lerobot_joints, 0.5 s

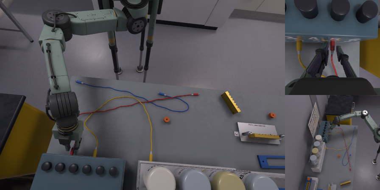R joints 73 103 -87 88 85 -74 27, 813 -318 72, 40 -21 -89, -21 -97 14, 23. Torso joints 611. Base. Camera 887 -87 697, -39 12 -91, 14 99 7
{"j1.pos": 73.4, "j2.pos": 103.4, "j3.pos": -87.5, "j4.pos": 87.6, "j5.pos": 84.7, "j6.pos": -73.5, "j7.pos": 27.5, "grip.pos": 19, "t1.pos": 611.1, "forward.pos": 0.0, "left.pos": 0.0, "turn_left.pos": 0.0}

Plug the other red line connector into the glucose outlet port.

{"j1.pos": 77.7, "j2.pos": 105.5, "j3.pos": -82.8, "j4.pos": 96.2, "j5.pos": 87.9, "j6.pos": -73.6, "j7.pos": 27.3, "grip.pos": 19, "t1.pos": 611.1, "forward.pos": 0.2, "left.pos": 0.0, "turn_left.pos": 0.0}
